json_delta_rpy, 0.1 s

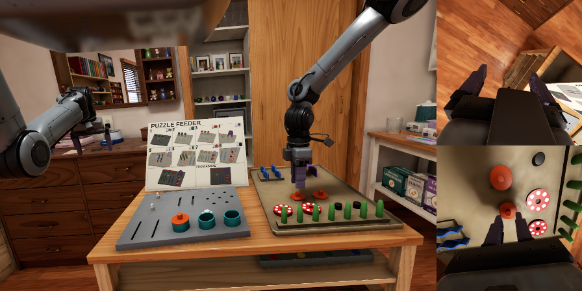R 323 -396 66, 0 1 -100, -100 9 0, 28. L 543 326 193, 28 8 -96, 30 -95 1, 94. Base. Camera -300 -103 361, 97 -6 -23, -8 -99 -8

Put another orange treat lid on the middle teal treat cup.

{"right": {"position": {"x": -0.1, "y": -0.2, "z": -3.8}}}
